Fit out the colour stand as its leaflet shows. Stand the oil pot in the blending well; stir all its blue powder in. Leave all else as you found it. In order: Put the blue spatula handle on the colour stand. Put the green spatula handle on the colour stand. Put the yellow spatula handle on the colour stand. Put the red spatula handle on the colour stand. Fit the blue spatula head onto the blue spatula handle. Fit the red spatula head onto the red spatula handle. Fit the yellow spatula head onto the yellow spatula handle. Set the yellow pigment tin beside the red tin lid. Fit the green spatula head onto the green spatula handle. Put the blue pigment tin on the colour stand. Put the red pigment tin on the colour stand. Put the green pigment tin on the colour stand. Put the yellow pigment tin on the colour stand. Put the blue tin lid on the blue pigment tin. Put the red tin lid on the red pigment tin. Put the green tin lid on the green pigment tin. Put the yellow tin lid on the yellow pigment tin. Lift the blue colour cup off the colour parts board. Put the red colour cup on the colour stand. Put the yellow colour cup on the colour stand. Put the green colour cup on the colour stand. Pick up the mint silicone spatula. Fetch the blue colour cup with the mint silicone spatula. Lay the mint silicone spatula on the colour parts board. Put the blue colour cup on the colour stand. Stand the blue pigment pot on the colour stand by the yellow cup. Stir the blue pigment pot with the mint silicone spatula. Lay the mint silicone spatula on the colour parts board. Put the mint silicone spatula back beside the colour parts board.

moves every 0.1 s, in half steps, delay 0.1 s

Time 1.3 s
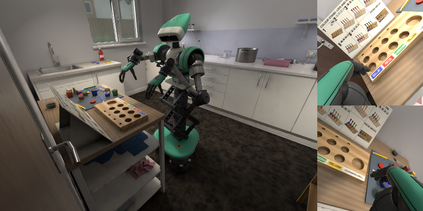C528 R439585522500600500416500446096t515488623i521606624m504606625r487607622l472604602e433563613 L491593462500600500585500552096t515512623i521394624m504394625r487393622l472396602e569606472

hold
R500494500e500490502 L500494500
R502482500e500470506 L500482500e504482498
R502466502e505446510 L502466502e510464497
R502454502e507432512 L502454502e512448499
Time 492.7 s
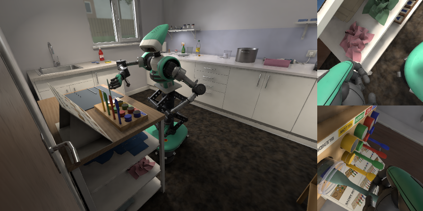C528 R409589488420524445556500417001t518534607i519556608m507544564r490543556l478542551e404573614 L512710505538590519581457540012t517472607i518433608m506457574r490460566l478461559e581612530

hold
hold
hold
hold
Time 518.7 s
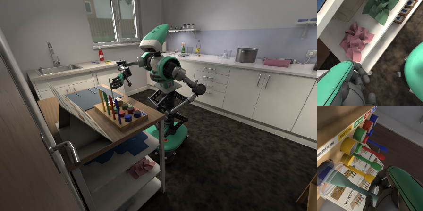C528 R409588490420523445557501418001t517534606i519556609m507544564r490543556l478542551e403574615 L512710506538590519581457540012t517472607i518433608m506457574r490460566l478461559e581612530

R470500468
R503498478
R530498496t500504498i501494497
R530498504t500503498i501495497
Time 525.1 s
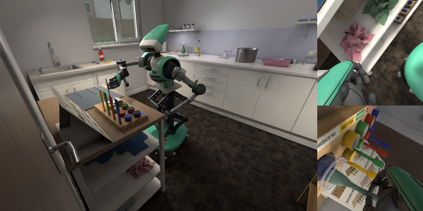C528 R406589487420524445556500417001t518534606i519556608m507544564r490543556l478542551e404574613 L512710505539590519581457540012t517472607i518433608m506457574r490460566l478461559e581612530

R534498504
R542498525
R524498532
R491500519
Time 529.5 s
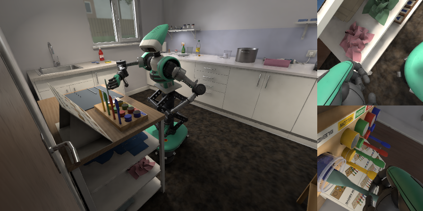C528 R408588486420524445556500417001t518534606i519556608m507544564r490543556l478542551e404574612 L512710505539590519581457540012t517472607i518433608m506457574r490460566l478461559e581612530

R532500532e493500516
R497500522e493498518
R468502502e495498514
R459498479e502494494
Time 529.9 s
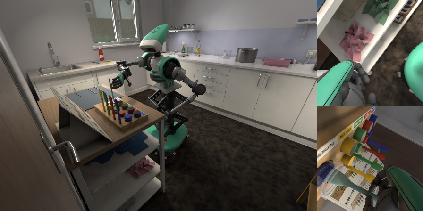C528 R410588490420524445556500417001t518534606i519556608m507544564r490543556l478542551e403575615 L512710506538590519581457540012t517472607i518433608m506457574r490460566l478461559e581612530

R472500470e507496482
R503498478e507500480
R532496498e505502490
R541500521e498506506
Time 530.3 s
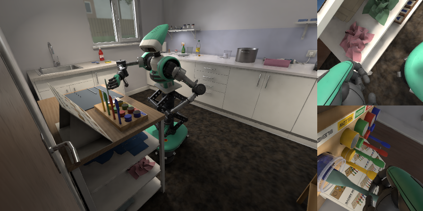C528 R408589486420524445556500417001t518534606i519556608m507544564r490543556l478542551e404574612 L512710505539590519581457540012t517472607i518433608m506457574r490460566l478461559e581612530

R530498532e493502518
R497502522e493502518
R468500502e495498512
R459498481e502494494
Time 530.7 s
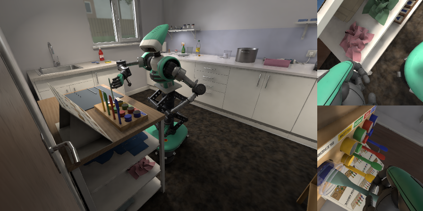C528 R409588490420524445557500418001t518534606i519556608m507544564r490543556l478542551e403574615 L512710505538590519581457540012t517472607i518433608m506457574r490460566l478461559e581612530

R470500470e507496482
R505498478e509498479
R532498498e503502492
R541500521e498506504
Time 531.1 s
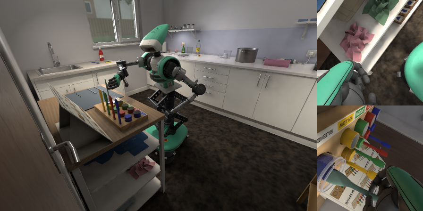C528 R408588486420524445557500417001t518534606i519556608m507544564r490543556l478542551e404574612 L512710505538590519581457540012t517472607i518433608m506457574r490460566l478461559e581612530

R530500532e493506518
R497498522e493500518
R468500502e495496512
R459500481
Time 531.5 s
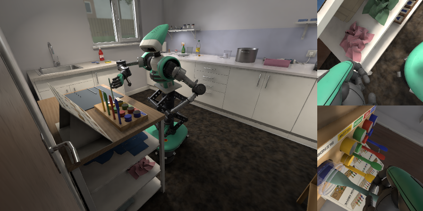C528 R409588490420524445557500417001t518534606i519556608m507544564r490543556l478542551e403574615 L512710506538590519581457540012t517472607i518433608m506457574r490460566l478461559e581612530

R470500470
R503498478
R532498498
R541498521
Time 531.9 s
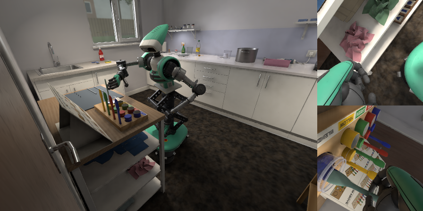C528 R408588486420524445556500417001t518534606i519556608m507544564r490543556l478542551e404574612 L512710505539590519581457540012t517472607i518433608m506457574r490460566l478461559e581612530

R530500532
R497500522
R470500502
R461498479
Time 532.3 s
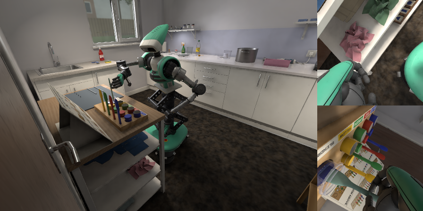C528 R409588490420524445557500418001t518534606i519556608m507544564r490543556l478542551e403575615 L512710506538590519581457540012t517472607i518433608m506457574r490460566l478461559e581612530

R470498468
R503498478
R532500500e503498490
R541500521e498500506
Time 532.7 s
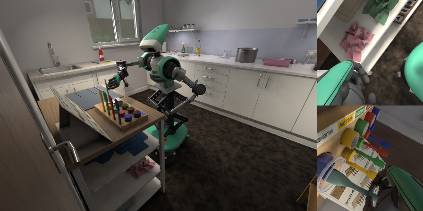C528 R408588486420524445557500417001t518534606i519556608m507544564r490543556l478542551e404574612 L512710505539590519581457540012t517472607i518433608m506457574r490460566l478461559e581612530

R530500532e493500518
R497498522t499503498
R468500504
R459498479
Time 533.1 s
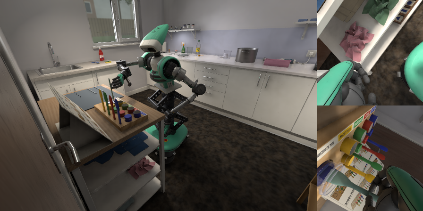C528 R409588490420524445557500418001t517534606i519556608m507544564r490543556l478542551e403574615 L512710506538590519581457540012t517472607i518433608m506457574r490460566l478461559e581612530

R472500468
R505500478
R532498498t500504497i501494497
R539498521t500503498i501495498
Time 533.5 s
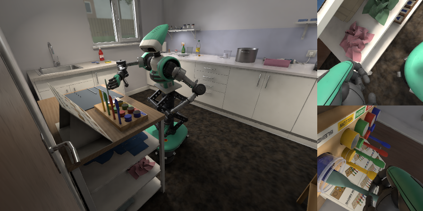C528 R408588486420524445556500417001t517534606i519556608m507544564r490543556l478542551e404574612 L512710505539590519581457540012t517472607i518433608m506457574r490460566l478461559e581612530

R530500532i501495497
R498500524
R468500504
R459498479e502490494
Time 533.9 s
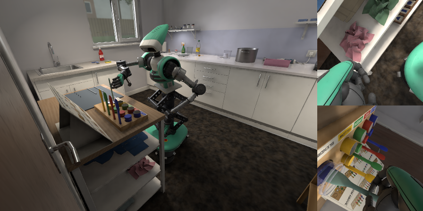C528 R409588490420524445557500418001t518534606i519556608m507544564r490543556l478542551e403575615 L512710506538590519581457540012t517472607i518433608m506457574r490460566l478461559e581612530

R472498468e507490480
R505498478e509496479
R532500498t500504497i501494497e505502490
R539498521t500503498i501495498e498504506
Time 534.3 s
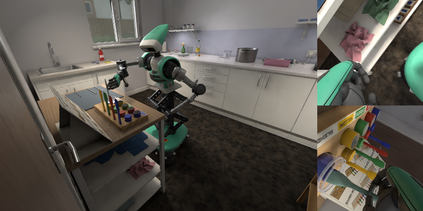C528 R408588486420524445556500417001t518534606i519556608m507544564r490543556l478542551e404574612 L512710505538590519581457540012t517472607i518433608m506457574r490460566l478461559e581612530

R530502532e493504518
R497500522t499503498i501495497
R468500502
R461500481
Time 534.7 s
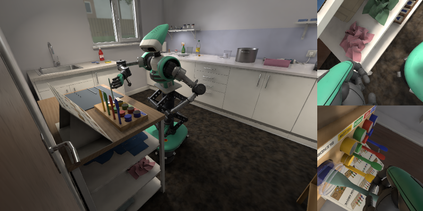C528 R409588490420524445557500418001t517534606i519556608m507544564r490543556l478542551e403574615 L512710506538590519581457540012t517472607i518433608m506457574r490460566l478461559e581612530

R472498470
R503498478
R530498498t500504498
R541500521t500503498
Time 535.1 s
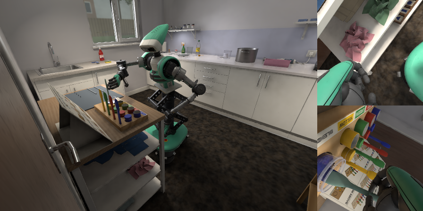C528 R408588486420524445556500417001t517534606i519556608m507544564r490543556l478542551e404574612 L512710505539590519581457540012t517472607i518433608m506457574r490460566l478461559e581612530

R532500532
R497500522
R468498502
R459498481e500490494
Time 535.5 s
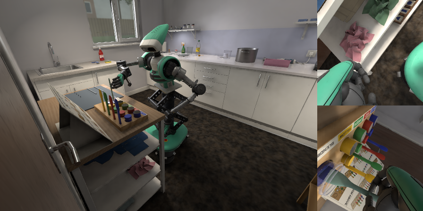C528 R409588490420524445557500418001t518534606i519556608m507544564r490543556l478542551e403575615 L512710506538590519581457540012t517472607i518433608m506457574r490460566l478461559e581612530

R470498470e505490482
R503500478e507496480
R532498498t500504497e505502490
R541500521t500503498e498504506
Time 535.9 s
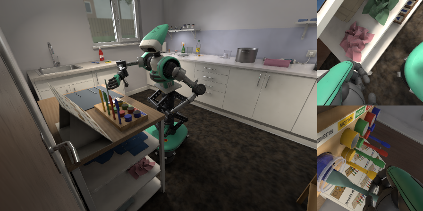C528 R408588486420524445556500417001t518534606i519556608m507544564r490543556l478542551e404574612 L512710505539590519581457540012t517472607i518433608m506457574r490460566l478461559e581612530

R530498532
R497500522
R468500502
R461500479
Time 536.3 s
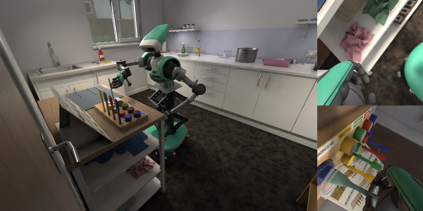C528 R409588490420524445557500417001t518534606i519556608m507544564r490543556l478542551e403574615 L512710505538590519581457540012t517472607i518433608m506457574r490460566l478461559e581612530

R472500468
R503498478
R528498496t500504497
R530498506t500503498
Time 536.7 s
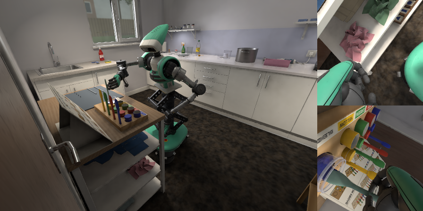C528 R408588486420524445556500417001t518534606i519556608m507544564r490543556l478542551e404574612 L512710505539590519581457540012t517472607i518433608m506457574r490460566l478461559e581612530

hold
hold
hold
R511500515
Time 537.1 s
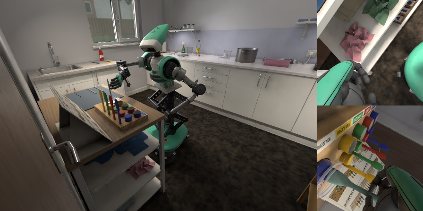C528 R410588486420524445556500417001t518534606i519556608m507544564r490543556l478542551e404575612 L512710505539590519581457540012t517472607i518433608m506457574r490460566l478461559e581612530

R518500531
R498500524
R468498504e497492508
R459500479e502490494
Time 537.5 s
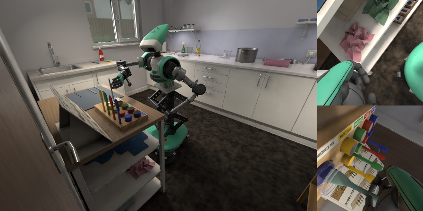C528 R409588490420524445557500418001t518534606i519556608m507544564r490543556l478542551e403575615 L512710506538590519581457540012t517472607i518433608m506457574r490460566l478461559e581612530

R470500468e507492480
R505500478
R532498498t500504497i501494497
R541498521t499503498i500495498
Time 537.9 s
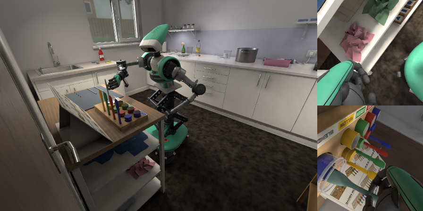C528 R408589486420524445556500417001t518534606i519556608m507544564r490543556l478542551e404574612 L512710505539590519581457540012t517472607i518433608m506457574r490460566l478461559e581612530

R530500532
R498500524
R468500504i501495497
R459498479
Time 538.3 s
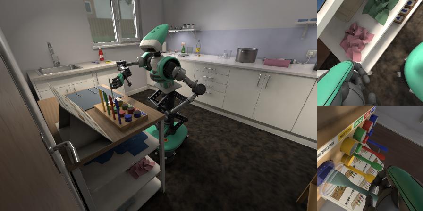C528 R409589490420524445557500418001t517534606i518556609m507544564r490543556l478542551e403575615 L512710506538590519581457540012t517472607i518433608m506457574r490460566l478461559e581612530

R470498468
R503498478
R532500498t500504497i501494496
R541500521t500503498i501495497e498500506
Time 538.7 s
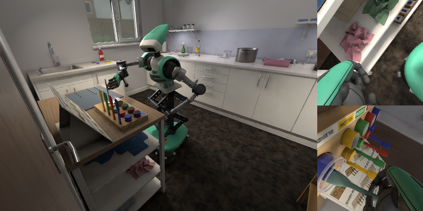C528 R408589486420524445556500417001t517534606i518556608m507544564r490543556l478542551e404575612 L512710505539590519581457540012t517472607i518433608m506457574r490460566l478461559e581612530

R532500532e493498516
R497498522
R468500502
R459498481
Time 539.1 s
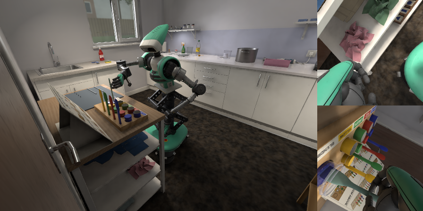C528 R409588490420524445557500417001t518534606i518556608m507544564r490543556l478542551e403574615 L512710506538590519581457540012t517472607i518433608m506457574r490460566l478461559e581612530

R472500470
R505500478
R532500498t500504498
R539498521t500503498
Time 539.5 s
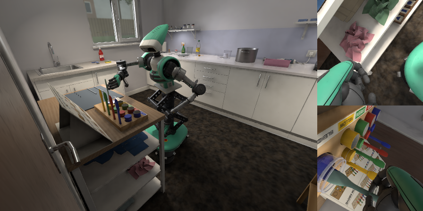C528 R408589486420524445557500417001t518534606i518556608m507544564r490543556l478542551e404575612 L512710505539590519581457540012t517472607i518433608m506457574r490460566l478461559e581612530

R530498532
R497498522
R468500502
R459500481e502490494
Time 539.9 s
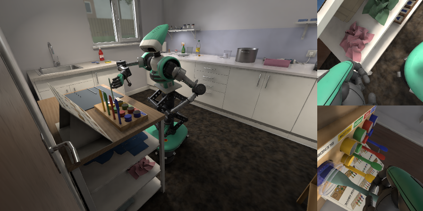C528 R409588490420524445557500418001t518534606i518556608m507544564r490543556l478542551e403575615 L512710506538590519581457540012t517472607i518433608m506457574r490460566l478461559e581612530

R470500470e507490482
R505498478e509496479
R532500498t499504498e505502488
R541500521t499503498
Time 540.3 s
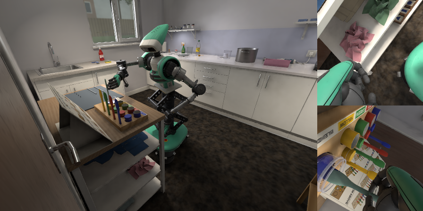C528 R408588486420524445556500417001t518534606i518556608m507544564r490543556l478542551e404574612 L512710505538590519581457540012t517472607i518433608m506457574r490460566l478461559e581612530

R530500532
R497498522
R468498502
R459500481
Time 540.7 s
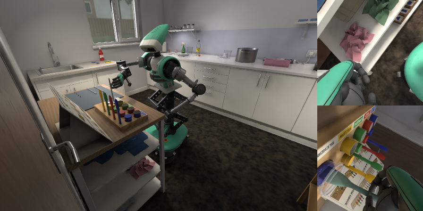C528 R409588490420524445557500418001t517534607i518556608m507544564r490543556l478542551e403575615 L512710506538590519581457540012t517472607i518433608m506457574r490460566l478461559e581612530

R470500468
R505500478
R532498498t500504498
R541498521t500503498
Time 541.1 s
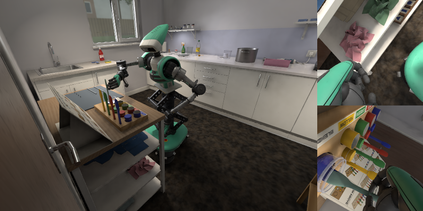C528 R408589486420524445556500417001t517534607i518556608m507544564r490543556l478542551e404575612 L512710505539590519581457540012t517472607i518433608m506457574r490460566l478461559e581612530

R530498532
R497500522e493496518
R468500504e495492512
R461498481e502492494
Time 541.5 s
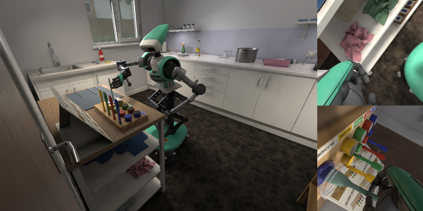C528 R409588490420524445556500417001t517534607i518556608m507544564r490543556l478542551e403574615 L512710506538590519581457540012t517472607i518433608m506457574r490460566l478461559e581612530

R472500468e507496480
R503498478e507498480
R530500498t500504497e503502490
R541498521t500503498e498504506
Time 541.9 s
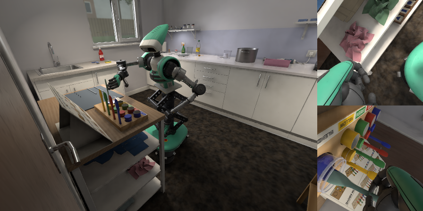C528 R408589486420524445556500417001t517534606i518556608m507544564r490543556l478542551e404574612 L512710505539590519581457540012t517472607i518433608m506457574r490460566l478461559e581612530

R532498532
R498500524
R468500502
R459500479
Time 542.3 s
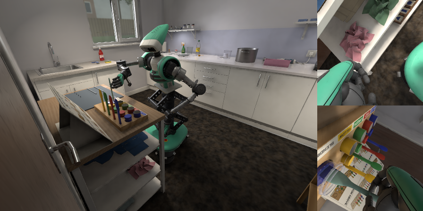C528 R409589490420524445556500417001t518534606i518556608m507544564r490543556l478542551e403575615 L512710506538590519581457540012t517472607i518433608m506457574r490460566l478461559e581612530

R472498468
R503500480
R532500498t499504498
R541500521t499503498
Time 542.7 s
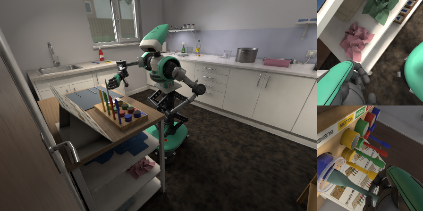C528 R408589486420524445556500417001t518534606i518556608m507544564r490543556l478542551e404575612 L512710505539590519581457540012t517472607i518433608m506457574r490460566l478461559e581612530

R530498532
R497498522t500503498
R468498502t500504497i501494497e495492510
R459500479t500503498i501495497e502490494
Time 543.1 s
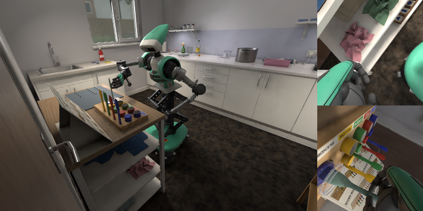C528 R409588490420524445557500418001t517534606i518556608m507544564r490543556l478542551e403575615 L512710506538590519581457540012t517472607i518433608m506457574r490460566l478461559e581612530

R470500470e507492482
R505498480e509498479
R532500498t500504497i501494497m500501499e503502490
R541500521t500503498i501495498
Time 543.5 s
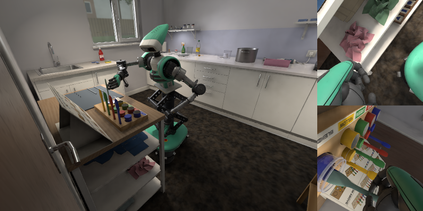C528 R408588486420524445556500417001t517534606i518556608m507545564r490543556l478542551e404574612 L512710505538590519581457540012t517472607i518433608m506457574r490460566l478461559e581612530

R530500532
R497498522i501495497
R468498502t500504497i501494496
R459500481t500503498i501495497
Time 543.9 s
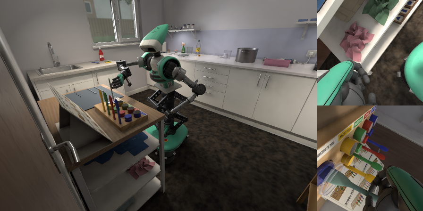C528 R409588490420524445557500418002t518534606i518556608m507545563r490543556l478542551e403575615 L512710506538590519581457540012t517472607i518433608m506457574r490460566l478461559e581612530

R470500468
R503500478
R532498498t499504498
R541498521t499503498
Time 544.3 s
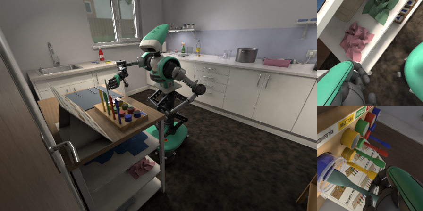C528 R408589486420524445556500417002t518534607i519556608m507545563r490543556l478542551e404575612 L512710505539590519581457540012t517472607i518433608m506457574r490460566l478461559e581612530

R530500532
R497500522e493496518
R468498502m500499501e495490512
R461498481e502490494
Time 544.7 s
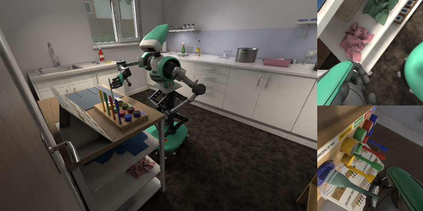C528 R409588490420524445557500418002t517534607i519556608m507545563r490543556l478542551e403574615 L512710506538590519581457540012t517472607i518433608m506457574r490460566l478461559e581612530

R472500470
R503500478
R530500494t500504497
R530498504t500503498
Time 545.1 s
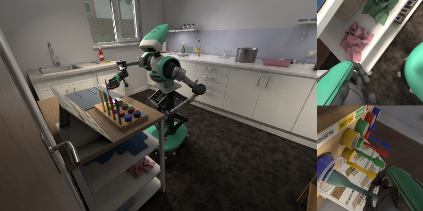C528 R408589486420524445556500417001t517534607i519556608m507544564r490543556l478542551e404574612 L512710505539590519581457540012t517472607i518433608m506457574r490460566l478461559e581612530

hold
hold
hold
hold
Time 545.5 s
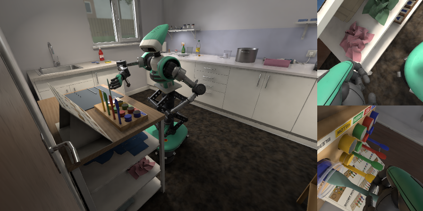C528 R410588486420524445556500417001t517534607i519556608m507544564r490543556l478542551e404574612 L512710505539590519581457540012t517472607i518433608m506457574r490460566l478461559e581612530

hold
hold
R500500502
R505500510500500502500
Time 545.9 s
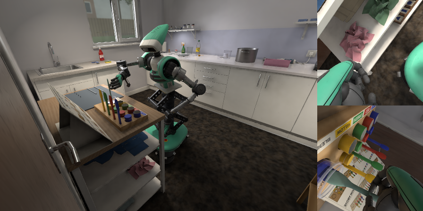C528 R410588486420524445557500418001t517534607i519556608m507544564r490543556l478542551e404574612 L512710505538590519581457540012t517472607i518433608m506457574r490460566l478461559e581612530

R516500525
R512500527
R485500515
R463500492
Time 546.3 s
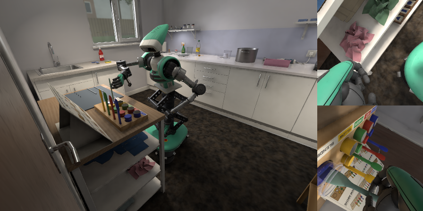C528 R411589490420523445557501418001t517534607i519556608m507544564r490543556l478542551e403575615 L512710506538590519581457540012t517472607i518433608m506457574r490460566l478461559e581612530

R460500473
R482498471
R517498485
R539498509e502498496
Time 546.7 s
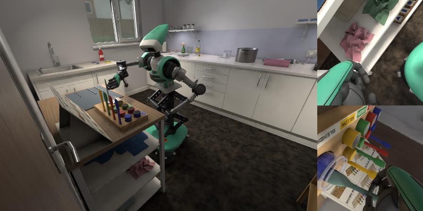C528 R407589486420524445556501417001t517534607i519556608m507544564r490543556l478542551e404575612 L512710505539590519581457540012t517472607i518433608m506457574r490460566l478461559e581612530

R540500527e497500510
R516498531e493500520
R485500515e493500516
R463500492e498496504
